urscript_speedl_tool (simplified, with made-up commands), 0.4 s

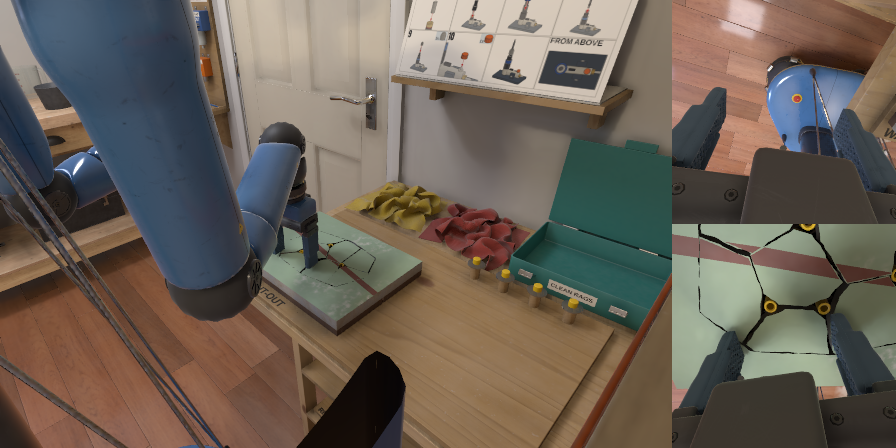R -100 458 678, 0 100 0, 80 0 -60, 77. L -321 406 850, 0 100 0, 78 0 -63, 94. Base. Camera 1318, -2 50 86, 100 4 0

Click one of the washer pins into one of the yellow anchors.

right: speedl(in_tool([0.021, 0.063, -0.049, 0.00, 0.00, 0.00]), a=5)
right: rq_move(73)
left: speedl(in_tool([0.000, 0.000, 0.000, 0.00, 0.00, 0.00]), a=5)
left: rq_move(0)
set_base([0.000, 0.000, 0.000])
